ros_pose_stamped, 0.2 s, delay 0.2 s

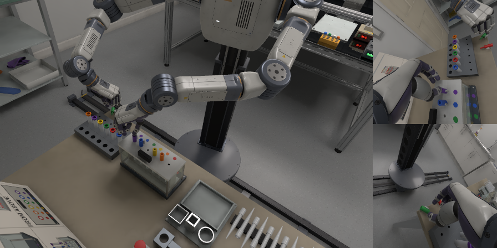R 406 -391 845, 0 0 -100, -42 91 0, 12, tips 15 28 124, 15 66 126, 6 44 74, -10 40 66, -21 40 59. L 600 -179 966, 6 -1 -100, -25 97 -3, 15, tips 15 -32 124, 24 -62 125, 6 -62 125, -10 -41 64, -21 -39 58. Camera 1085 157 1593, -68 -20 -71, -37 92 9
right_pose: {position: {x: 0.4062, y: -0.3906, z: 0.8450}, orientation: {x: -0.213, y: 0.977, z: 0.001, w: 0.001}}
right_gripper: {position: 0.0119}
right_thumb: {thumb_x: 0.0149, thumb_y: 0.0280, thumb_z: 0.1240}
right_index: {index_x: 0.0154, index_y: 0.0661, index_z: 0.1256}
right_middle: {middle_x: 0.0063, middle_y: 0.0437, middle_z: 0.0744}
right_ring: {ring_x: -0.0098, ring_y: 0.0404, ring_z: 0.0658}
right_little: {little_x: -0.0214, little_y: 0.0395, little_z: 0.0591}
left_pose: {position: {x: 0.6004, y: -0.1793, z: 0.9665}, orientation: {x: -0.129, y: 0.991, z: -0.011, w: 0.031}}
left_gripper: {position: 0.0152}
left_thumb: {thumb_x: 0.0152, thumb_y: -0.0317, thumb_z: 0.1242}
left_index: {index_x: 0.0236, index_y: -0.0617, index_z: 0.1254}
left_middle: {middle_x: 0.0059, middle_y: -0.0621, middle_z: 0.1253}
left_ring: {ring_x: -0.0099, ring_y: -0.0405, ring_z: 0.0638}
left_little: {little_x: -0.0211, little_y: -0.0387, little_z: 0.0575}

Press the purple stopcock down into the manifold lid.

right_pose: {position: {x: 0.4066, y: -0.3903, z: 0.8449}, orientation: {x: -0.213, y: 0.977, z: 0.001, w: 0.001}}
right_gripper: {position: 0.0115}
right_thumb: {thumb_x: 0.0150, thumb_y: 0.0278, thumb_z: 0.1240}
right_index: {index_x: 0.0153, index_y: 0.0654, index_z: 0.1250}
right_middle: {middle_x: 0.0062, middle_y: 0.0438, middle_z: 0.0746}
right_ring: {ring_x: -0.0099, ring_y: 0.0404, ring_z: 0.0656}
right_little: {little_x: -0.0211, little_y: 0.0395, little_z: 0.0590}
left_pose: {position: {x: 0.6012, y: -0.1707, z: 0.9499}, orientation: {x: -0.133, y: 0.991, z: -0.012, w: 0.031}}
left_gripper: {position: 0.0165}
left_thumb: {thumb_x: 0.0144, thumb_y: -0.0299, thumb_z: 0.1242}
left_index: {index_x: 0.0236, index_y: -0.0618, index_z: 0.1253}
left_middle: {middle_x: 0.0059, middle_y: -0.0620, middle_z: 0.1253}
left_ring: {ring_x: -0.0099, ring_y: -0.0405, ring_z: 0.0658}
left_little: {little_x: -0.0208, little_y: -0.0388, little_z: 0.0582}
